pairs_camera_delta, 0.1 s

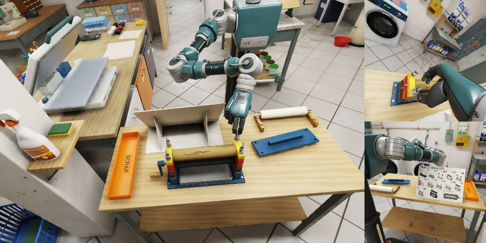R 217 19 709, 7 74 67, -46 63 -63, 35, tips 15 22 125, 24 71 125, 6 71 125, -9 41 66, -21 39 60. Base. Camera 1630, -10 -70 -71

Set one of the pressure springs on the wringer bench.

position x=+1 y=+6 z=+6 rotation rx=-0.1 ry=-0.1 rz=+0.0 grip=+1 thumb thumb_x=+0 thumb_y=+0 thumb_z=+0 index index_x=+0 index_y=+0 index_z=+0 middle middle_x=+0 middle_y=+0 middle_z=+0 ring ring_x=+0 ring_y=+0 ring_z=+0 little little_x=+0 little_y=+0 little_z=+0 | base forward=+0 left=+0 turn_left=+0.0
